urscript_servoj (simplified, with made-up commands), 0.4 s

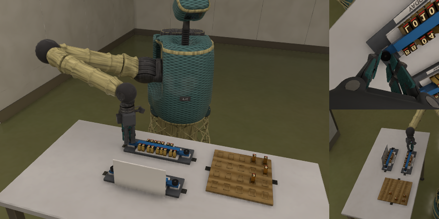R joints 137 65 47 133 104 78 -47, 525 -288 937, 1 1 -100, 95 30 1, 24. Torso joints 543. Base. Camera 1622 -179 1703, -87 4 -49, 3 100 2
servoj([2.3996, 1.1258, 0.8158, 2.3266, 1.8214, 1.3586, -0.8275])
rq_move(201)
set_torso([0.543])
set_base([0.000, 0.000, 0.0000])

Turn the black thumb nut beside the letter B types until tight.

servoj([2.4484, 1.1183, 0.7642, 2.3518, 1.8243, 1.3328, 0.0097])
rq_move(210)
